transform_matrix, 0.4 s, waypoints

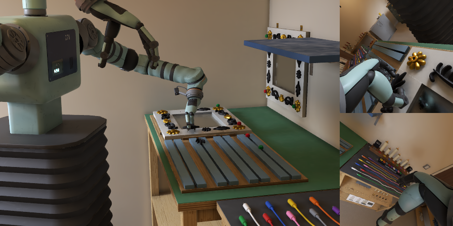R 398 -394 394, 0 0 -100, 100 0 0, 81, tips 13 -10 103, 18 89 104, 3 90 105. L 379 390 38, 0 0 -100, -5 100 0, 18, tips 14 -18 91, 14 -60 91, 5 -37 53. Base. Camera 638 -1148 495, -21 95 -24, 98 21 -3
right matrix: 0.002 1.000 0.003 0.398 1.000 -0.002 0.003 -0.394 0.003 0.003 -1.000 0.394; gripper: 0.081; thumb: 0.013 -0.010 0.103; index: 0.018 0.089 0.104; middle: 0.003 0.090 0.105
left matrix: -0.999 -0.051 -0.002 0.379 -0.051 0.999 0.005 0.390 0.002 0.005 -1.000 0.038; gripper: 0.018; thumb: 0.014 -0.018 0.091; index: 0.014 -0.060 0.091; middle: 0.005 -0.037 0.053
base: 0.000 0.000 0.000

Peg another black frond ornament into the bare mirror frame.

right matrix: 0.002 1.000 0.002 0.398 1.000 -0.002 0.002 -0.394 0.002 0.002 -1.000 0.394
left matrix: -0.999 -0.052 -0.002 0.380 -0.052 0.999 0.005 0.390 0.002 0.005 -1.000 0.031; gripper: 0.004; thumb: 0.014 -0.025 0.089; index: 0.015 -0.053 0.089
